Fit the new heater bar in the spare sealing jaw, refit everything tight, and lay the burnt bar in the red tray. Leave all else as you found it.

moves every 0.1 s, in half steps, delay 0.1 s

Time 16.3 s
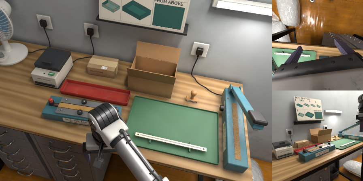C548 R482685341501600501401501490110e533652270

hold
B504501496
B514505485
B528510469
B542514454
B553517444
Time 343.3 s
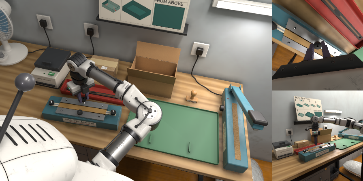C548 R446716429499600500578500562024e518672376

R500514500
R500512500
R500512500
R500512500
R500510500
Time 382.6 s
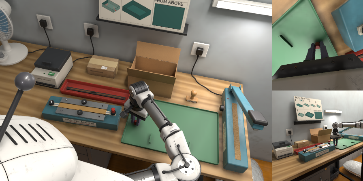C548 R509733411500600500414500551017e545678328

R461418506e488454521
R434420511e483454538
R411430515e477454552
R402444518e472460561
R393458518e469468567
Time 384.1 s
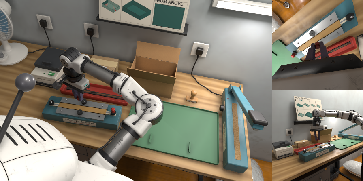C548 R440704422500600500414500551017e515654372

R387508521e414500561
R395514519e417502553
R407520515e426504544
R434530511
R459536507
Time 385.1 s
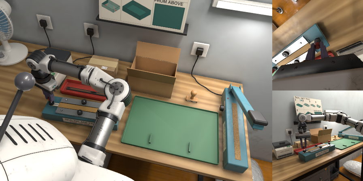C548 R407714427500600500414500551017e490658389

R500500500
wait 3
R500502500
R499506498
R499510498
R500512500
R500512500
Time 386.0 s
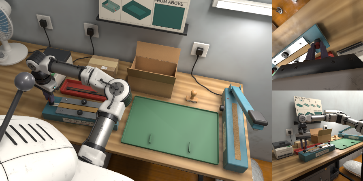C548 R407715427500600500414500551017e490658389

R500512500
R500512500
R500512500
R502514499
R502518499
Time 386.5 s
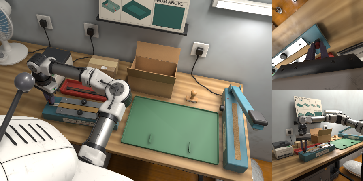C548 R407717427499600500414499551017e491659390

hold
R500518500499500498500
hold
hold
R500502500
hold
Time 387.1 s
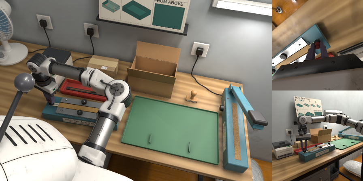C548 R407717427500600500414500551017e490660390

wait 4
R500500500
R500496500
hold
hold
R500496500500500500512
R500498500
hold
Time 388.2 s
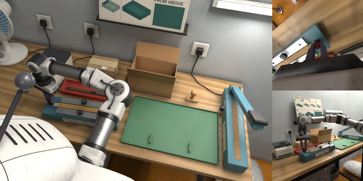C548 R407717427500600500414500551017e491660390

hold
hold
hold
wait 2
R500488500
R500472500
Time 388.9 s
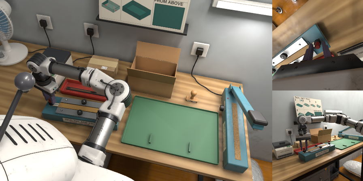C548 R407717427500600500414500551029e490660390

R500450500
R500432500500500500531
R500420500e490462489
R499416498e489458487
R500426500e487464488
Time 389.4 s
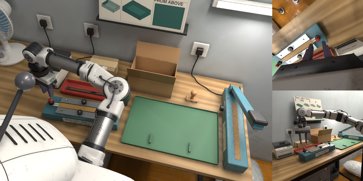C548 R407702427500600500414500551037e489654388

R500440500e489474492
R498458501
R500472500
R500488500
hold
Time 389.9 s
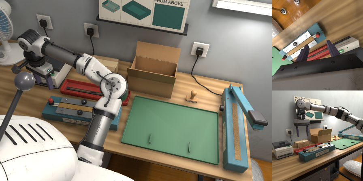C548 R407690427500600500414500551060e487648386

hold
hold
hold
hold
hold
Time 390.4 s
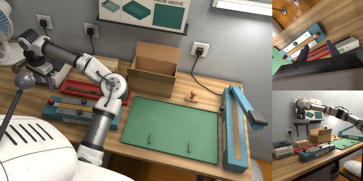C548 R407690427500600500414500551060e487648386

hold
hold
hold
hold
hold
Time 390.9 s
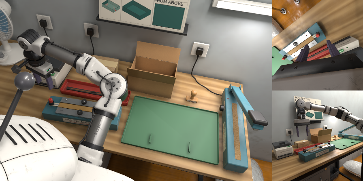C548 R407690427500600500414500551060e487648386

done
